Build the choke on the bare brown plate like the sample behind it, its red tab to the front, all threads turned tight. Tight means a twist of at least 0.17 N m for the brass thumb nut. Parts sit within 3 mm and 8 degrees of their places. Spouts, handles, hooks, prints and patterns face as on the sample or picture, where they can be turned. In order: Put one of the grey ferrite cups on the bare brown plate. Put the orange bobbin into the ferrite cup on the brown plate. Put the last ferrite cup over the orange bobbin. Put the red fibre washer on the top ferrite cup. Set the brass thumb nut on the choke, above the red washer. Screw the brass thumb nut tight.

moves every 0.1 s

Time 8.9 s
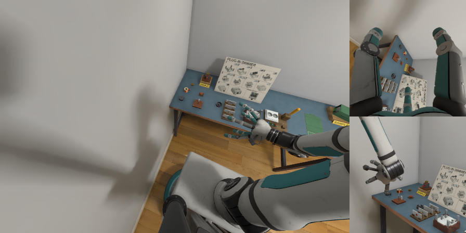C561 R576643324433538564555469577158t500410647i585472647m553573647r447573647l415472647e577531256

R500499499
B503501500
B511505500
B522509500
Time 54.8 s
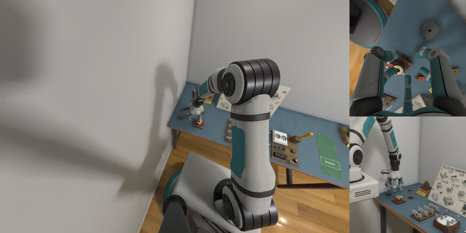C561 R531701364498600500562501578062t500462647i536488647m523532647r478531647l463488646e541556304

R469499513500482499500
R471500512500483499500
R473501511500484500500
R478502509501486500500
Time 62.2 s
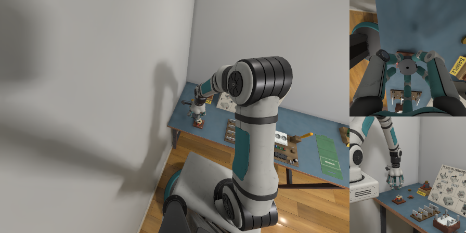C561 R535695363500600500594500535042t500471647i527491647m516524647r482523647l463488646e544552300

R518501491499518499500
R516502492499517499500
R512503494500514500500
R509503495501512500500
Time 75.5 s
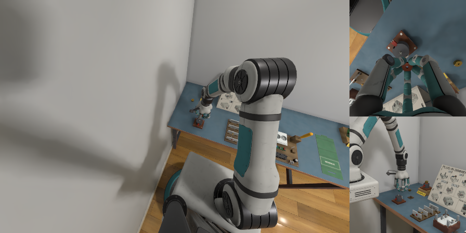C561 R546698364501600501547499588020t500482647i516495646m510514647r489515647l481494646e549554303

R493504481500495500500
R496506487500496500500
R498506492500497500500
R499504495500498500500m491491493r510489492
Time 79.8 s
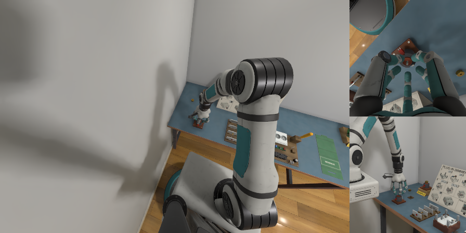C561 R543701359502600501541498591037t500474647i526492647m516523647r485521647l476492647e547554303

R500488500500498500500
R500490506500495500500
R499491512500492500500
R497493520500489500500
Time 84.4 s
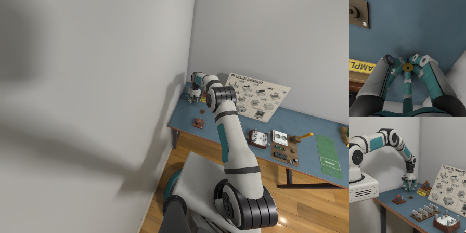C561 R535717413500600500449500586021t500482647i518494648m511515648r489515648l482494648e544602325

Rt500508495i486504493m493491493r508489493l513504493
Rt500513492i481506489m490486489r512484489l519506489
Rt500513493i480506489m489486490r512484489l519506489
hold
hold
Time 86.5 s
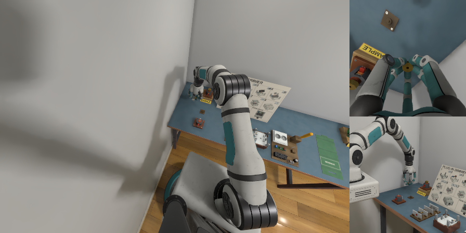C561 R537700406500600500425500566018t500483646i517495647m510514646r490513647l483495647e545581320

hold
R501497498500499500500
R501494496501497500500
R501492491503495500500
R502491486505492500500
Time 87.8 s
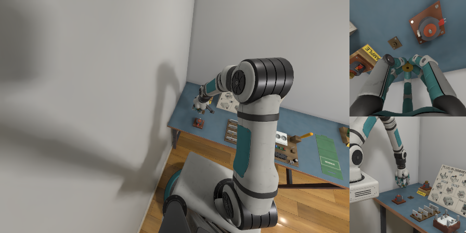C561 R541696376498598521402494519018t500483646i517494647m510514646r490513647l483495647e548553302

R506500465502484497500
R505502469500486497500
R504503475497488497500
R503503480493489497500
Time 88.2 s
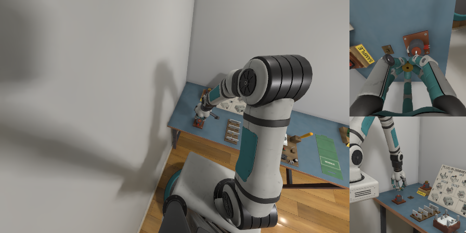C561 R543697363498598521400499497018t500483646i517494647m510514646r490513647l483495647e548548297

R502504486490491498500
R502505491488493498500
R502504495489496499500
R501503498492497499500
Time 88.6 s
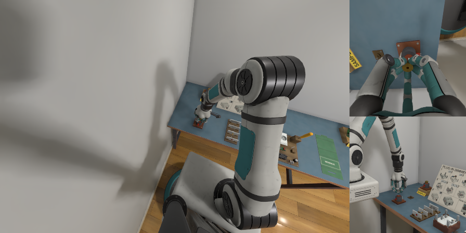C561 R544699359499600504401500486018t500483646i517494647m510514646r490513647l483495647e548551300

R500501499496492500500
R500500498499485500500
R501499499500476500500
R500498499501468500500
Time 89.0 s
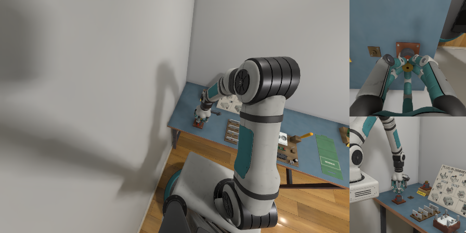C561 R544700358500600500407500463018t500483646i517494647m510514646r490513647l483495647e548552302

R500499499501466500500
R500499499500467500500
R501499499500467500500
R501498499501467500500
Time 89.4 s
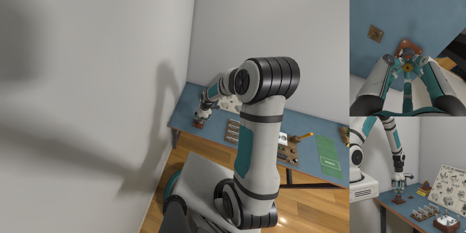C561 R544700358499600501437500422018t500483646i517494647m510514646r490513647l483495647e548552301

R501498499501468500500i479503488r512485489l519504489
R500499498500470499500
R500499498500477499500
R500499499500485500500
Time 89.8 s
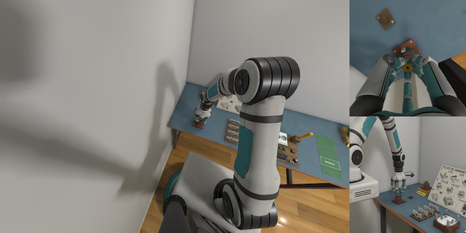C561 R544700358500600501476501403018t500483646i517494647m510514646r490513647l483494647e548552301

hold
R501499499500498500500
hold
hold
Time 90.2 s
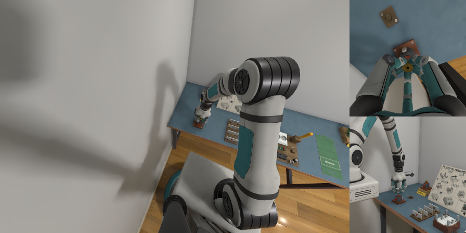C561 R544700359500600501483501401018t500483646i517494647m510514646r490513647l483494647e548552301

hold
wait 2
R500502499
R500505498
R500506499
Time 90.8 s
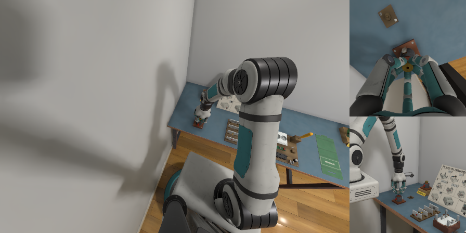C561 R544702358500600501483501401018t500483646i517494647m510514646r490513647l483494647e548553302

R501506499
R501506499
R501506499
hold
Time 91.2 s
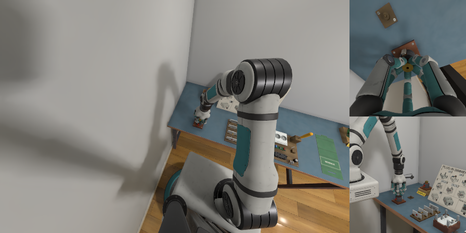C561 R544704359500600500483500401018t500483646i517494647m510514646r490513647l483494646e548555304

R500499499500500500500
hold
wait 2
R501499499500507500500
R501499499500515500500
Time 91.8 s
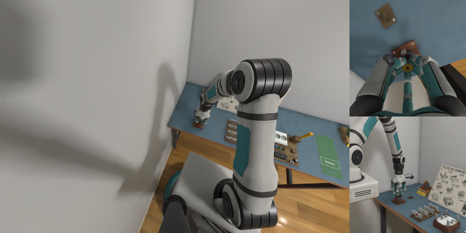C561 R544704359500600500479500402018t500483646i516494647m510514646r490513647l483494647e548555304

R501499499500524500500
R501499499500533500500
R501500499500542500500
R501500499500548500500
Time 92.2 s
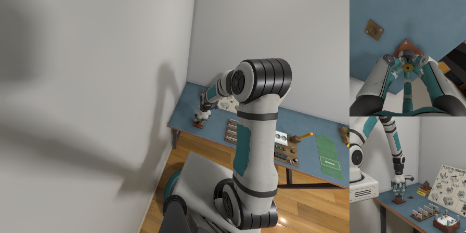C561 R544704359500600500435500424018t500483646i517494647m510514646r490513647l483494646e548555304

R501499499500550500500
R501499499500550500500
R501500499500550500500m488489491r511485490l520503489
R501500499500550500500
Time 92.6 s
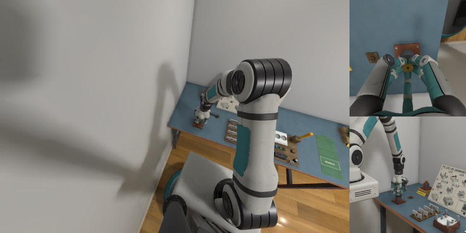C561 R544704359500600500400500490018t500483646i517494647m510514646r490513647l483494646e548555304

R501499499500550500500
R501500499500550500500
R501500499500550500500
R501499499500551500500
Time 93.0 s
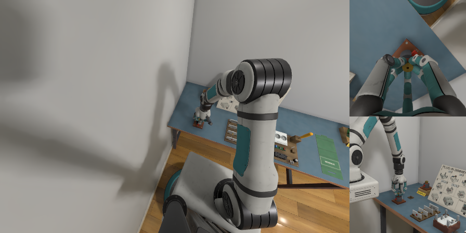C561 R544704359500600500422500562018t500483646i517494647m510514646r490513647l483494647e548555304

R501500499500551500500
R500500498500550500500
R500500498500550500500
R501500499500550500500i479502488l519505489
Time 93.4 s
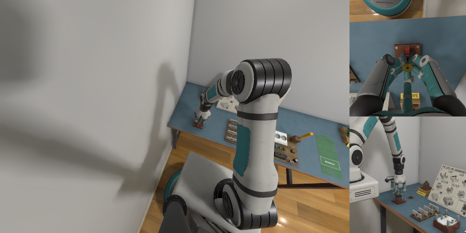C561 R544704359500600500487500599018t500483646i517494647m510514646r490513647l483494647e548555304

R501500499500550500500
R500500498500550500500
R500500498500550500500
R500500499500550500500
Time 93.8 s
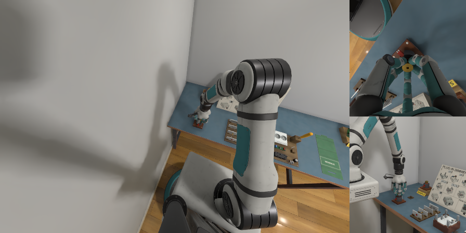C561 R544705359500600500560500580018t500483646i516494647m510514646r490513647l483494647e548555304

R500500499500551500500
R500500499500551500500
R500500499500550500500
R500500499501550500500
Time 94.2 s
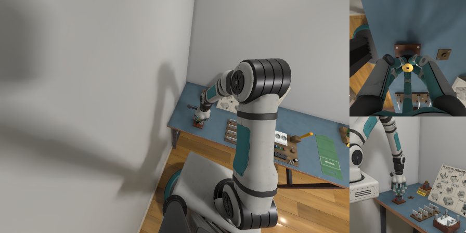C561 R544705359500600500599500516018t500483646i516494647m510514646r490513647l483494647e548556305

R500500499501550500500
R500500499500550500500
R500500499500550500500
R500500499500550500500
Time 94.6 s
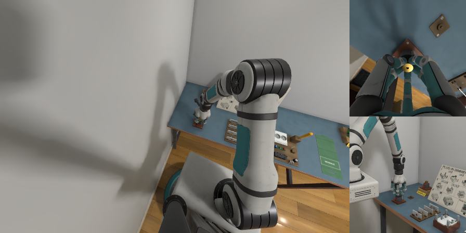C561 R544705359500600500582500443018t500483646i516494647m510514646r490513647l483494647e548556305

R500500499500550500500
R500500499500544500500
R500500499500534500500
R500500499500520500500
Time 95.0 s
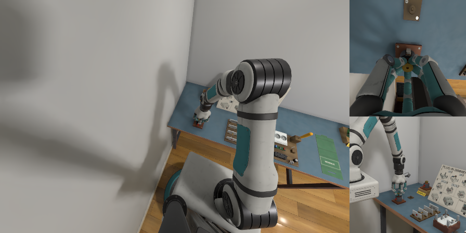C561 R544705359500600500530500405018t500483646i516494647m510514646r490513647l483494647e548556305

R500500499501508500500
hold
R500500499500499500500
Ri480503488m489488491l520504488
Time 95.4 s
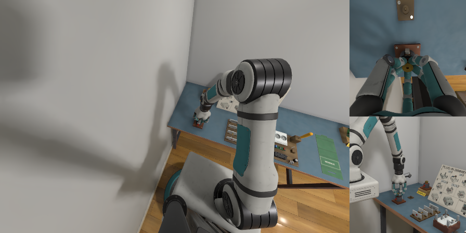C561 R544705359500600500523500403018t500483646i516494647m510514646r490513647l483494647e548555305

Rt499512494i481503490m490489493r510486491l518504490
Rt500506497i491501496m496495497r505494496l508502496
Rt500499500i500499500m499500500r500500501l500500501
R500500499500497500500m500501500r500501500l499500500
R501500499500496500500t500499500i500499500
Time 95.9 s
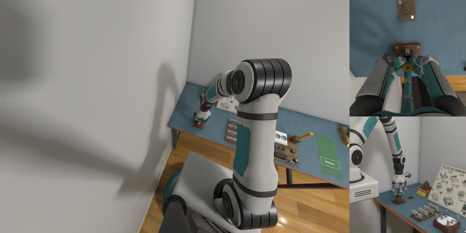C561 R544704359500600500524500403021t500481647i518494648m511515647r489515648l482494647e548555305

R501501499500493500500i500499499m500501499r500500499l499500499
R500500499500488500500t500498499i501499499m501501499r499501499l498499499
R500500499500481500500t500495499i504498499m503503499r498503499l496498499
R501499499501473500500t500496500r498504500
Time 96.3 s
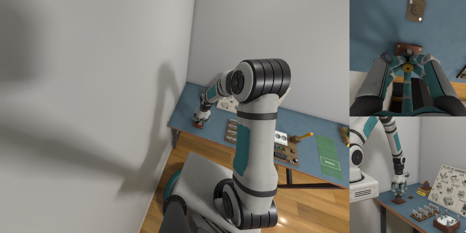C561 R544705359500600500546500411027t500478646i520493647m513517646r487516647l479493646e548556305

R501499499501463500500t500499500m501502500r498503500l498499500
R500499498500455500500t500500501l499500501
R500499498500451500500m500500501
R501499499500450500500
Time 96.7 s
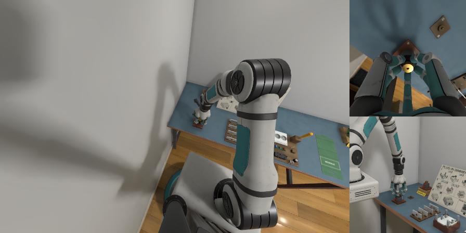C561 R544705359500600500588500453030t500477647i522492647m513519646r486519647l477493647e548556304

R501499499500450500500i500501500
R500499499500449501500
R500499499500449501500
R501499499500450500500
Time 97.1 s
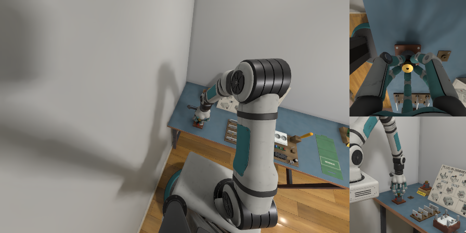C561 R544705359500600500593500537030t500477647i522493647m513518647r486519647l477493647e548556305

R501499498500450500500
R500499498500450500500
R500499499500450500500
R500499499500449500500
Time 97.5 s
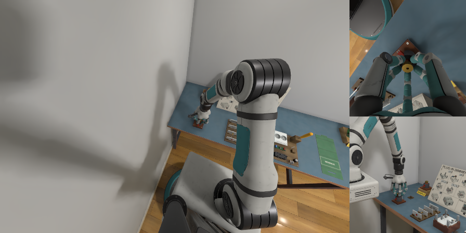C561 R544705359500600500550500587030t500477647i522493647m513518647r486519647l477493647e548556305

R501499499500449501500
R501499499500450501500
R501499499501450500500
R500499498501450500500
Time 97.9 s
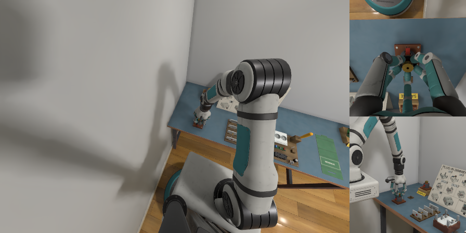C561 R544705359500600500465500594030t500477647i522493647m513518647r486519647l477493647e548556304

R500499498500450500500
R500499499500449500500
R500499499500449500500
R501499499500450500500
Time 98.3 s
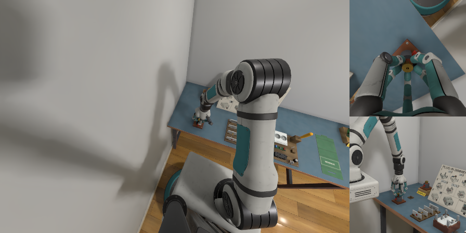C561 R544705359500600500410500543030t500477647i522493647m513518647r486519647l477493647e548556305

R501499499500450500500
R500499499500450500500
R500499498500450500500
R501499498501449500500
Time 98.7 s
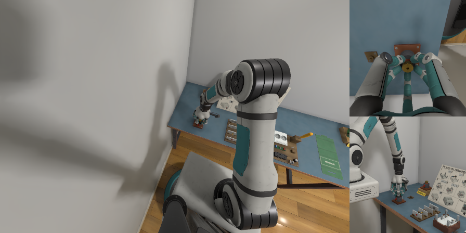C561 R544705358500600500405500468030t500477647i522493647m513518647r486519647l477493647e548556305

R501499499501449501500
R500499499500450500500
R500499499500457500500
R500499499500467500500m500501500
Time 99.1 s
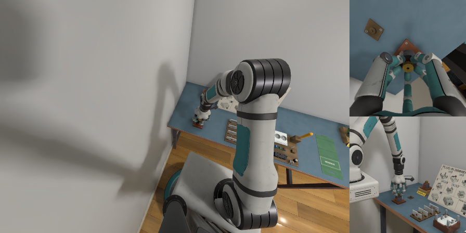C561 R544705359500600500448500415030t500477647i522493647m513518647r486519647l477493647e548556305

R501499499500480500500
R501499498500492500500
hold
hold
Rt500501500m500499500r501499500l501500500
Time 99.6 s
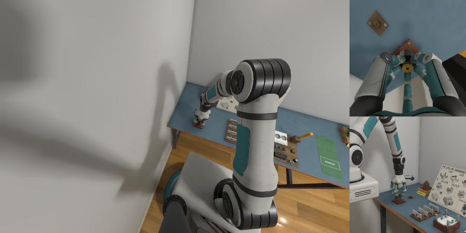C561 R544705358500600500459500409031t500477647i522493647m513519647r486519647l477493647e548556305

R500499499500502500500t500504500i496501500m498496500r503496500l505502500
R500499499500503500500t500505500i495501500m497496500r504495500
R500499499500504500500t500505500i495501500m497496500r504495500l506502500
R501499499501507500500t500505500i495502500m497496500r504495500l506502500
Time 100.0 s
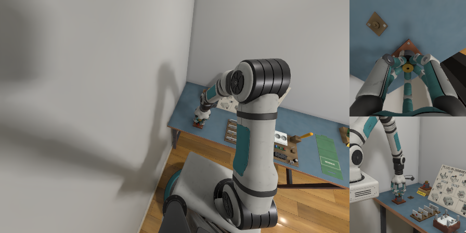C561 R544705359500600500455500411022t500481647i519494647m511516647r489515647l482494647e548556305

R501499499501512500500t500501499i499501499m499499499r501498499l502500499
R501499498500521500500t500505497i492503496m495493496r505492495l508502495
R501499499500530500500t500510494i486505491m491488491r509486490l515504490
R500499499500539500500t500512494i484505491m490487491r510486490l517505490
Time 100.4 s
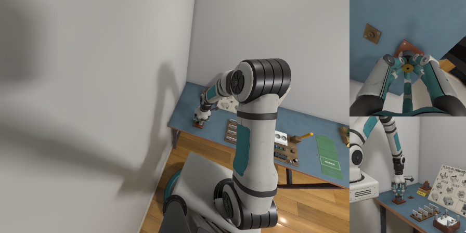C561 R544705359500600500430500429019t500483646i518494646m511514646r490514647l483495647e548556304

R500498499500547500500t500509495i487504492m492489492r509488491l514504492
R501498499500550500500t500511495i485505492m491488492r510487491l515504492
R501498499500550500500t500512494i484505491m489487491r511486490l517504491
R501498499500550500500t500512493i483505490m489487490r511485489l518504490
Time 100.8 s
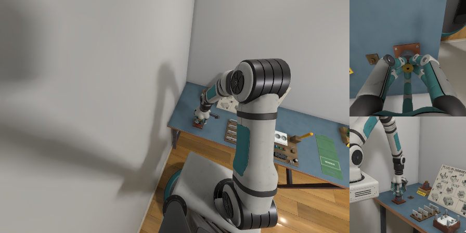C561 R544705359500600500401500485018t500483646i517494646m511514646r490514647l483495646e548556305

R500498499500551500500
R500498498500551500500t500512493
R500498498500550500500
R500498499500550500500
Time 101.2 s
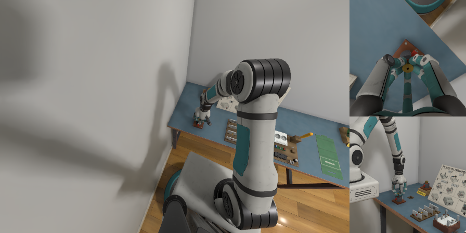C561 R544705358500600500425500566018t500483646i517494646m511514646r490513647l484495646e548556304

R500498499500551500500
R500498499500551500500
R500498499500550500500
R500498499500550500500l518503489
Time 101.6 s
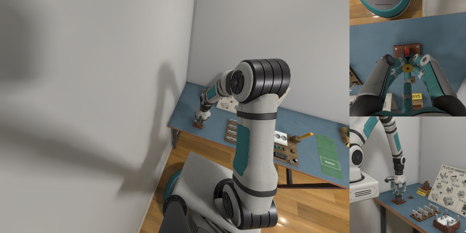C561 R544705359500600500483500599018t500483646i517494646m510514646r490513647l483495646e548556305

R500498499500551500500
R500498499500551500500
R500498499501550500500
R500497499501550500500
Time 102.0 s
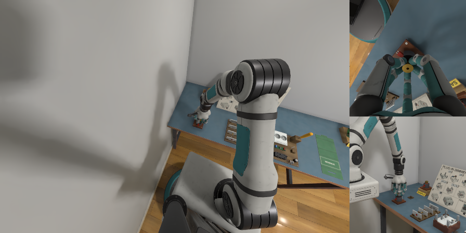C561 R544705358500600500557500582018t500483646i517494646m510514646r490513647l483495646e548556305

R500497499500550500500
R500498499500551500500
R500497499500551500500
R500497499500550500500m489488491r513486489l518502490
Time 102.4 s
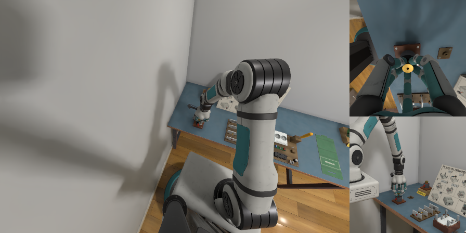C561 R544705358500600500599500510018t500483646i517494646m510514646r490513647l484495646e548556305

R500498499500550500500
R500497499500551500500
R500497499500551500500
R501497499500550499500
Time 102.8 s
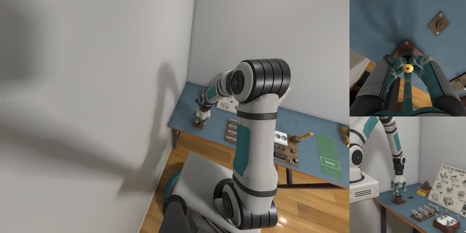C561 R544705358499600500578500438018t500483646i517495646m510514646r490514647l484495646e548556305

R501497499500548499500
R500497499501541500500
R501497499501530500500
R501497499500516500500
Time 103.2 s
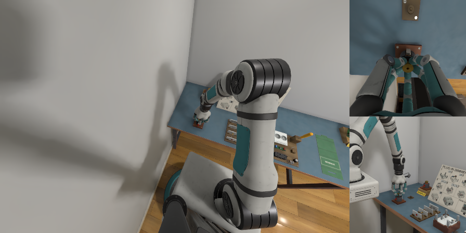C561 R544705358500600500532500405018t500483646i517494646m510514646r490513647l484495646e548556304

hold
R501497499500501500500i482504490
hold
hold
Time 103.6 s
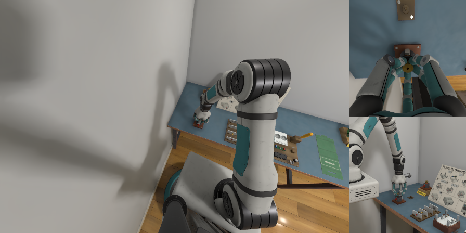C561 R544705358500600500523500403018t500483646i517494646m510514646r490513647l484495646e548556305

R501497499500499500500t500510495i487503493m491491493r509489492l514502492
Rt500503499i495501498m497497498r503496498l505501498
R501497499500498500500t500499500i501500500m501500500r500501500l499500500
R500497499500496500500m501500500
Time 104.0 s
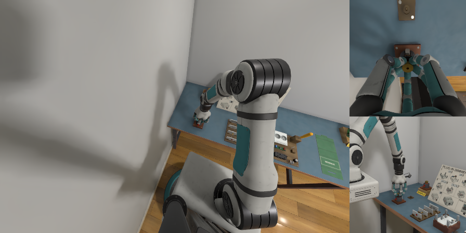C561 R544705359500600500526500403022t500482647i518494647m511515646r488515647l482494647e548556305

R500498499500492500500t500499499m501500499r500500499
R501499499500487500500i501500499m500501499r500500499l500500499
R501499498500479500500t500497499i503499499m501502499r499502499l498499499
R500499498501471500500t500497500m502503500r499503499l496498499
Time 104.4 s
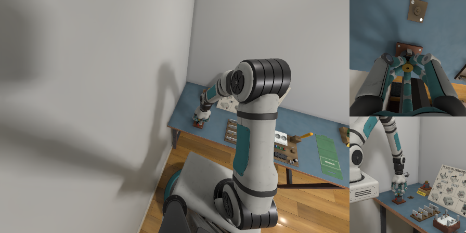C561 R544705359500600500550500413025t500480646i520494646m512517646r487516647l481494646e548556305

R500499499501461500500m502502500l497499500
R501499499500453500500i501499501m501501501r499502500
R501499498500450500500t500499501
R500499498500450500500
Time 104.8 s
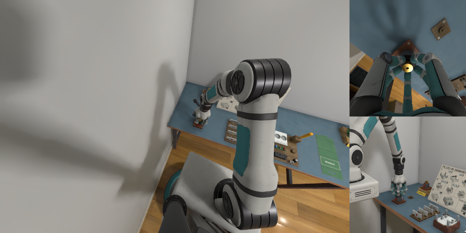C561 R544705359500600500594500467029t500478646i522493646m513518646r486518646l478493646e548556304

R500498499500450500500t500499500
R500498499500450501500t500499500m500501500
R501499499500449501500
R501499498500449500500
